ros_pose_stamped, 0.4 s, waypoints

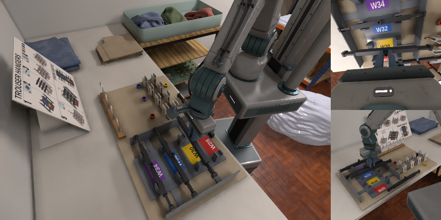R 426 323 145, 0 0 -100, 22 -98 0, 12. Base. Camera 602 630 647, -16 -64 -75, -98 20 4
pose: {position: {x: 0.4260, y: 0.3231, z: 0.1449}, orientation: {x: -0.994, y: -0.111, z: -0.001, w: 0.000}}
gripper: {position: 0.0124}
base: {forward: 0.0000, left: 0.0000, turn_left: 0.000}

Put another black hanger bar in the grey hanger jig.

pose: {position: {x: 0.4235, y: 0.3307, z: 0.1127}, orientation: {x: -0.989, y: -0.149, z: -0.002, w: 0.000}}
gripper: {position: 0.0000}
